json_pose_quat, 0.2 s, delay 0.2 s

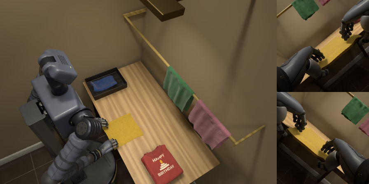R 205 -161 809, 54 5 -84, 84 9 54, 41, tips 15 19 124, 21 75 125, 4 75 125, -13 75 122, -28 77 110. L 227 -12 810, 50 -20 -84, -78 31 -54, 42, tips 15 -19 124, 21 -75 125, 4 -75 125, -12 -75 122, -28 -77 109. Base. Camera -33 -696 2248, 38 45 -81, 80 -60 4
{"right": {"position": [0.205, -0.161, 0.809], "rotation": [0.190, 0.643, 0.712, 0.209], "gripper": 0.041, "thumb": [0.015, 0.019, 0.124], "index": [0.021, 0.075, 0.125], "middle": [0.004, 0.075, 0.125], "ring": [-0.013, 0.075, 0.122], "little": [-0.028, 0.077, 0.110]}, "left": {"position": [0.227, -0.012, 0.810], "rotation": [0.156, -0.537, 0.795, -0.234], "gripper": 0.042, "thumb": [0.015, -0.019, 0.124], "index": [0.021, -0.075, 0.125], "middle": [0.004, -0.075, 0.125], "ring": [-0.012, -0.075, 0.122], "little": [-0.028, -0.077, 0.109]}, "base": [0.000, 0.000, 0.000]}

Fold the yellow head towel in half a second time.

{"right": {"position": [0.204, -0.162, 0.804], "rotation": [0.161, 0.650, 0.722, 0.175], "gripper": 0.042, "little": [-0.028, 0.077, 0.109]}, "left": {"position": [0.227, -0.011, 0.805], "rotation": [0.132, -0.543, 0.806, -0.197], "index": [0.021, -0.076, 0.125], "middle": [0.004, -0.076, 0.125], "little": [-0.027, -0.077, 0.109]}}
